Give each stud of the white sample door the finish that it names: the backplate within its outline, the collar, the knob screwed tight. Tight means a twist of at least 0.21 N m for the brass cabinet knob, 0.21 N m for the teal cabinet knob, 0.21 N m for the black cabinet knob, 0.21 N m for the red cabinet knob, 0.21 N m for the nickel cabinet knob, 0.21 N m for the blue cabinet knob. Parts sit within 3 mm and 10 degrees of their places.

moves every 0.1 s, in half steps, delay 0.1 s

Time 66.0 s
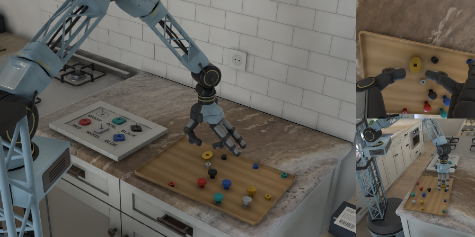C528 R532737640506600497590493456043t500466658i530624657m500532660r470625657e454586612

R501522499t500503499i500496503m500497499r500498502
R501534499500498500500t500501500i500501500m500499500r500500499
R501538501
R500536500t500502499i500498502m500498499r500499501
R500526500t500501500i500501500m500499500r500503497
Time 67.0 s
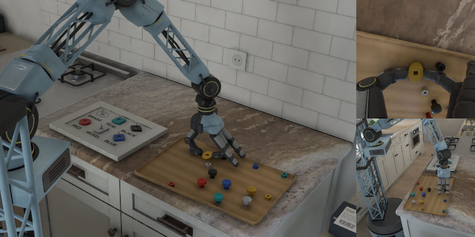C528 R533747640506600497590493457035t500470657i530623659m500528659r470622660e457592614

Rt500500501i500503497m500500501r500502498
hold
Ri500503497r500504496
Rt500499500i500501499
Rt500501500m500498500r500503497
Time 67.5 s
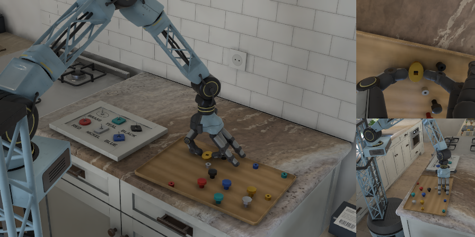C528 R533747640506600497590493457034t500470658i530625657m500528660r470622660e457592614

R501498499t500505500m500495500
R501496499m500495500
R501496499m500495500
Rt500499500i500499501m500498499r500503497
Rt500501498i500495505m500495497r500500499
Ri500493506r500496503
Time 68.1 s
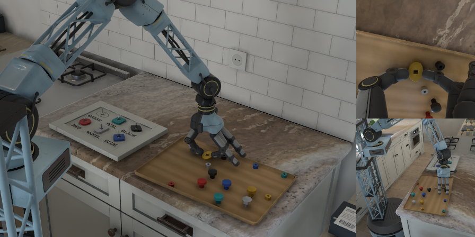C528 R533746640506600497590493457028t500473658i530624657m500525661r470621661e457592614

Rt500503499i500493506m500495498r500495504
R500498500t500503499i500492506r500496503
R500492500i500492506r500498501
R500486500i500492506r500499500
R500474500i500492505m500495498r500501499
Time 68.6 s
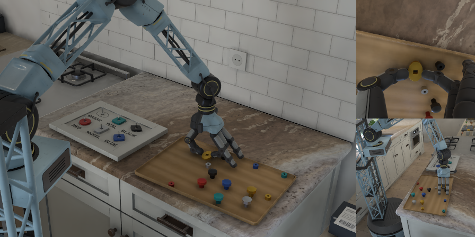C528 R533746640506600497590493457028t500473658i530613666m500524660r470609669e457591614

R500464500i500493504r500503498
R500460500
R500464500i500494503
R501474501i500494503
R501484501
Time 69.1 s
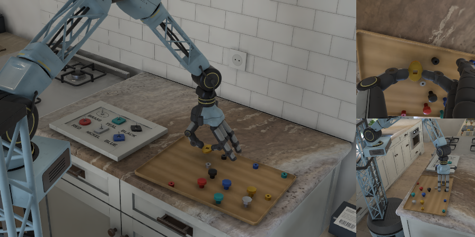C528 R533737640506600497590493457028t500473658i530604672m500524660r470608670e454586612

R500494500
hold
hold
R493496504500498500500i500501500
R483490512500494500500i500502499m500496499r500503498
R459482527500486500500i500503498r500504497
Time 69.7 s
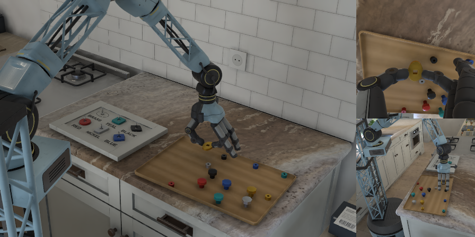C528 R532736641506600497590493458028t500473658i530601673m500524660r470609670e453584612

R435476543500478500500i500504498r500505496
R414478559500470500500i500505498
R402486569499464501500t500502499i500504498m500497498r500505496
R396494575499462501500i500503498
R396498575499462501500
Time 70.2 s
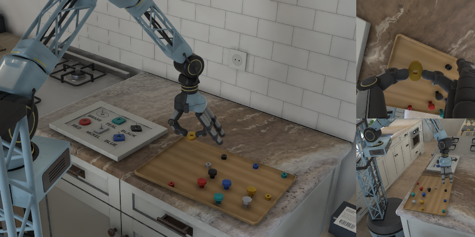C528 R513731654507600498598493481028t500473658i530607671m500524660r470609669e440578614

R395500573499462501500i500502498m500497499r500506495
R395500573500462503500i500502499
R395500573500462503500i500502499
R396498572500462500500
R395498573500462500500
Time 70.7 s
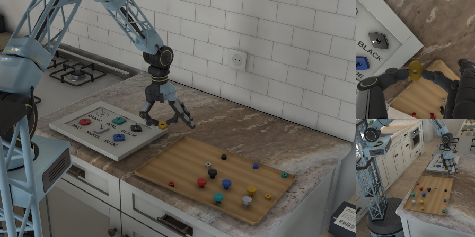C528 R486731673506600500599494515028t500473658i530610668m500524660r470610669e426577619

R395500573499464501500
R396500575500464503500
R396500575501462501500e446512520
R396498572500462500500e445514519
R393500572500462500500
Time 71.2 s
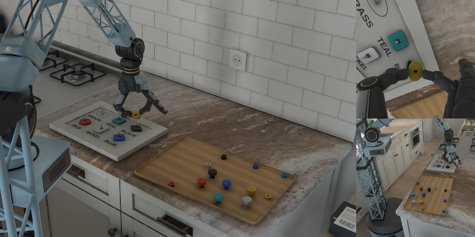C528 R459731691506600501588494547028t500473658i530610668m500524660r470610669e412579623

R395502573500462500500
R399504572499464501500
R409508565499468501500
R424512555500472500500
R449510535501480501500
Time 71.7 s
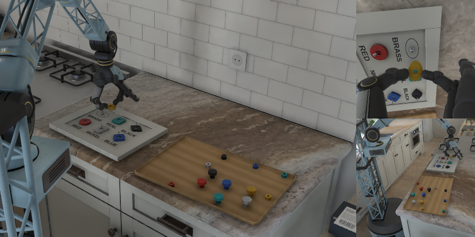C528 R433733709505600502569495572028t500473658i530610668m500524660r470610669e403586629

R472504520501490501500
R492502506
hold
hold
hold
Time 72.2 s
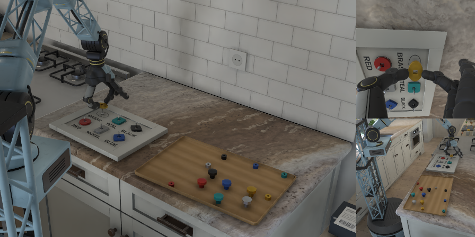C528 R428734713505600502564495576028t500473658i530610668m500524660r470610669e401587629

hold
hold
R500502500500498500500
R500506500
R501512499501496501500
R501514499
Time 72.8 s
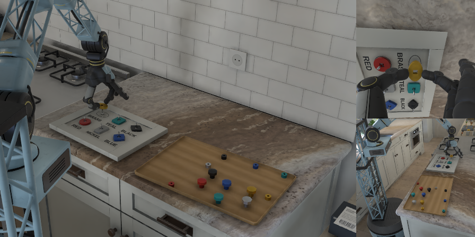C528 R428735713505600503563495577028t500473658i530610668m500524660r470610669e402588630

R501518499
R500520500
R499522501
R500518500
R499514499
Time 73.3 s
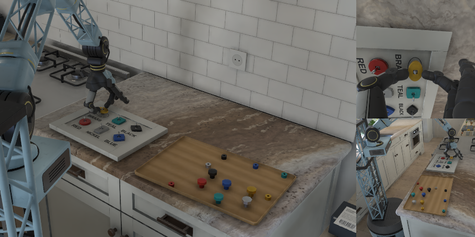C528 R428740713504600503563495578028t500473658i530610668m500524660r470610669e403591631

R500510500
R500510500
R501508499
R500506500
R500504500
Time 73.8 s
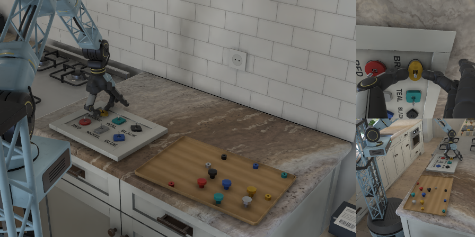C528 R428743713504600503563495578028t500473658i530610668m500524660r470610669e403592632

hold
hold
hold
R501498499r500505496
R500496500t500501500m500499500r500502499
Rt500499500m500501500r500501500
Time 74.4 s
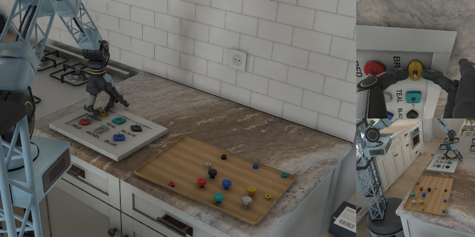C528 R428743713504600503563495578028t500473658i530610668m500524660r470610669e403592632

R500498500
Rt500498500m500502500
Rt500497500i500505496m500504500r500505496
Ri500510493r500508494
Ri500512491r500506495
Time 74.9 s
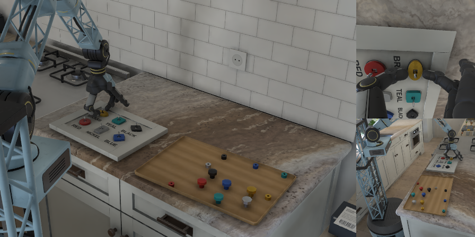C528 R428743713504600503563495578033t500470658i530614665m500527661r470612668e403592632

R499498499i500509493r500511491
R500490500i500505495r500509492
R500476500i500503497r500510491
R500458500r500509492
R501448499i500502499r500509492
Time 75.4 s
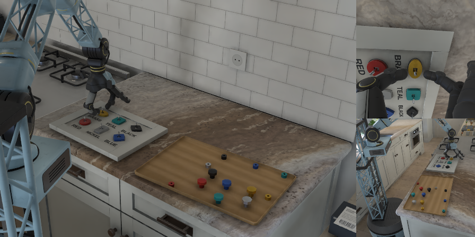C528 R428738713504600503563495578035t500469658i530623658m500528661r470619662e403589631

R508456494
R522472486500502500500r500505496
R546490470500506500500
R570496457500510500500r500501499
R593498442500512500500
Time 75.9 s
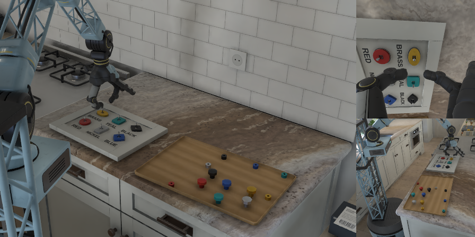C528 R437732707505600504566494575035t500469658i530625657m500528661r470625657e407583626

R605500432500514500500
R610500428500514500500
R608500429500514500500
R608500429499514501500
R610500431499514501500
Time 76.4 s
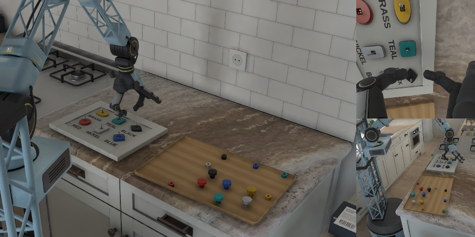C528 R464732690505600503574494567035t500469658i530625657m500528661r470625657e423578620

R611498429500514500500
R608498430500514500500
R608500430500514500500
R608502430500514500500
R610500431500514500500
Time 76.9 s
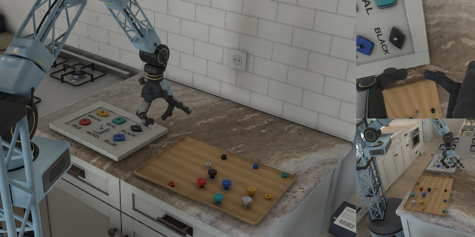C528 R492732672504600503582495557035t500469658i530625657m500528661r470625657e440576613

R610498431500514500500
R610500431500514500500
R608500429500514500500
R608500430500514500500
R607498431500514500500
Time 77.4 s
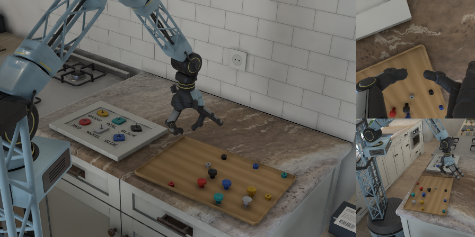C528 R520732655504600502588495546035t500469658i530625657m500528661r470625657e456578604

R607500431500514500500
R604500434501514499500
R593506440500512497500
R574510453500510497500
R546518470500506500500
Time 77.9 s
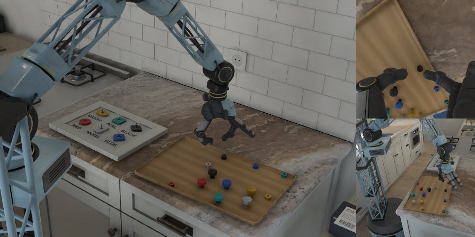C528 R545733639505600502593495536035t500469658i530625657m500528661r470625657e470583597

R524522484500504500500
R510518493
R501510501
R499504501
hold
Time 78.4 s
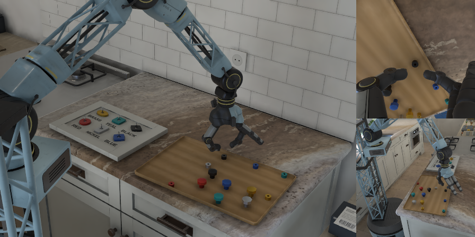C528 R548736637505600502594495535035t500469658i530625657m500528661r470625657e473586597

hold
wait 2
R499504501t500503500m500497499
R500510503t500505500m500494499
R500520506
R500528506t500504500m500495500
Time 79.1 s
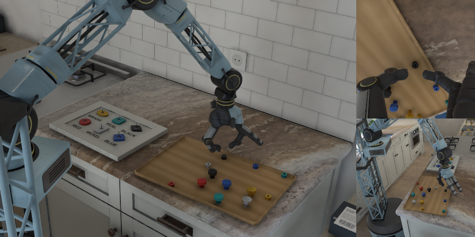C528 R548738638505600502594495535028t500473658i530625657m500524660r470625657e474588597

R500534503t500503500m500497500
R500532500
R499524499t500499500m500500501
R500514500t500500499i500498501m500497499r500497502
Rt500501500i500500499m500499500r500499500
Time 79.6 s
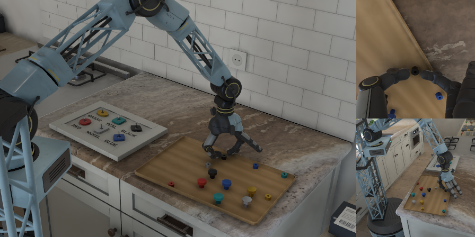C528 R548745638505600502594495535023t500475658i530624658m500521660r470624657e476592599

Rt500501500i500501499
Rt500502499i500498502m500498499r500498502
Rt500501500i500501500m500501500r500502499
Rt500502500
Rm500501501
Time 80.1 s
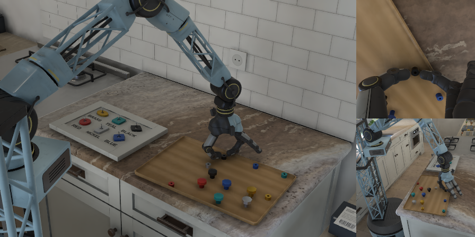C528 R548745638505600502594495535020t500476657i530625657m500520659r470625657e476593599

Rm500499501
Rt500504500m500496500
Rt500505500m500495500
Rm500495500
Rt500504500m500495500
Rt500499500m500499499
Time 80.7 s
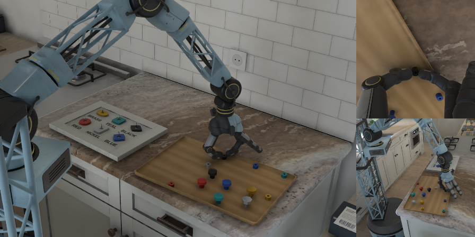C528 R548745638505600502594495535012t500481658i530625657m500516661r470625657e476592599

Rt500500499i500497502m500496498r500497503
Ri500494505r500494506
Rt500502499i500493506r500492507
R499494499i500492506r500493506
R500486500t500503499i500492506r500495504
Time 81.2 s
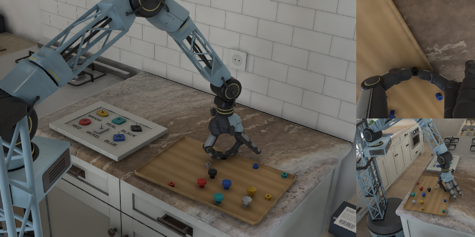C528 R548745638505600502594495535011t500480658i530618663m500515660r470618663e476592599

R500476500i500493505m500497499r500496503
R499468501i500492505
R499464501
R500468500i500495503r500498501
R500476500
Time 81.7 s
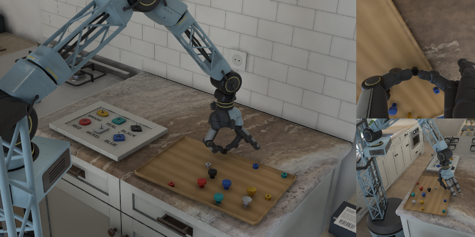C528 R548738638505600502594494535011t500481658i530607670m500515660r470613666e474587597

R500486500i500498501r500498501
R500494500r500496502
Rt500503499r500495503
hold
R499500499r500496502
R497498500
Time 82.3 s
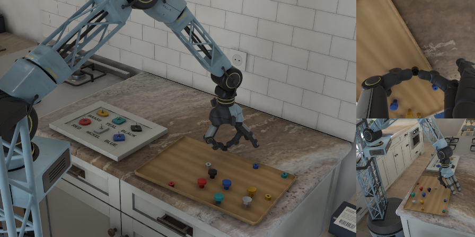C528 R548736638505600502594495535011t500481658i530605671m500515660r470607670e473586597

R493496504
R483492509
R461484520500502500500
R438476535
R416478546500504500500
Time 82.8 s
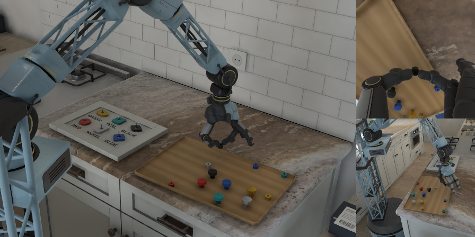C528 R541733642505600502594495534011t500481658i530605671m500515660r470605671e468582599

R403486553
R396494558500504500500
R393498558500504500500
R393500558499506501500e426488542
R396498558
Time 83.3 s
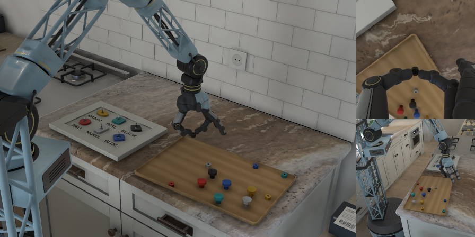C528 R515731656505600502595494530011t500481658i530605671m500515660r470605671e450577608

R396500558499504501500
R395500556500504500500
R395500556500504500500
R395500556500504500500
R397500556500506500500
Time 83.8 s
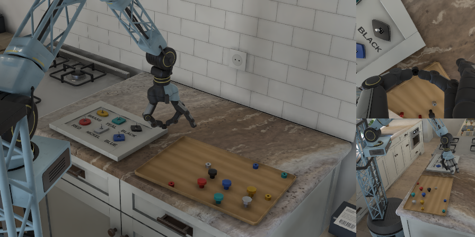C528 R488731670505600501596495526011t500481658i530605671m500515660r470605671e432575616

R400502556
R409506551500504500500
R423510542
R448508527501502501500
R472504514
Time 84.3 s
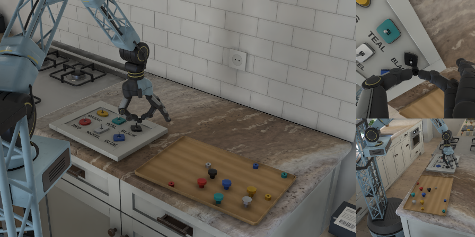C528 R466733682505600501597495523011t500481658i530605671m500515660r470605671e417577621

R492500506
R497500503
hold
hold
hold
R500504500
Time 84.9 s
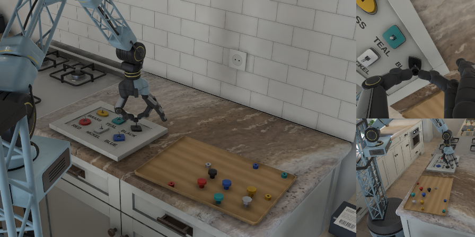C528 R465733683505600502597495523011t500481658i530605671m500515660r470605671e417577621

R500508500
R500510503
R500508503
R499510501
R500512500
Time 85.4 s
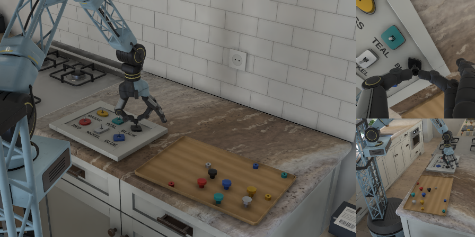C528 R465735683505600502597495523011t500481658i530605671m500515660r470605671e417579622

R500516500
R500518500
R499518499
R500516500
R500510500
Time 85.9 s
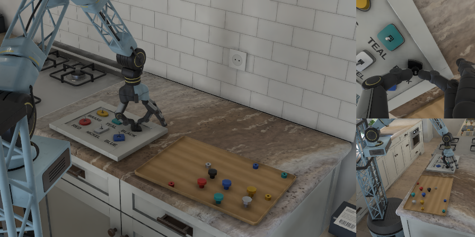C528 R465740683505600501597495523011t500481658i530605671m500516660r470605671e418581624

R500506500
hold
hold
hold
R500500500499500499500t500501499m500498499
Rt500500501m500499500
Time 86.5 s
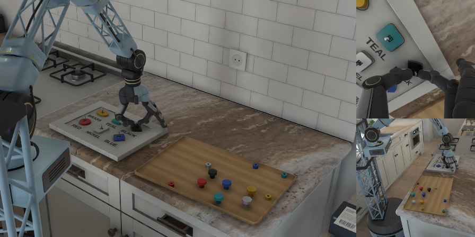C528 R465740683505600501597495523011t500481658i530605671m500516660r470605671e418582624

Rt500499500m500501500
hold
Rt500498500m500502500
Rt500496500i500506496m500504500r500507496
Rt500497500i500512492m500504500r500512492
R500498500i500513491r500515490
